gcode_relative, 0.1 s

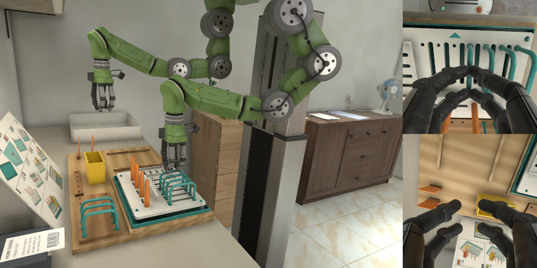R 519 -281 1052, 0 0 -100, -26 97 0, 21, tips 19 -18 147, 18 19 146, -18 18 147, -18 -19 146. L 353 65 916, 0 0 -100, -1 100 0, 0, tips 18 6 147, 18 -8 147, -18 -7 147, -18 7 147. Base. Camera 653 816 1274, -45 -85 -28, -89 45 7

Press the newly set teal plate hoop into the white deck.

T2 G91 G1 X0.1 Y0.8 Z-4.2
T2 M100 (thumb) 0.0 -5.8 -2.7
T2 M100 (index) 0.0 5.3 -3.7
T2 M100 (middle) 0.0 5.6 -3.4
T2 M100 (ring) 0.0 -7.8 -3.4
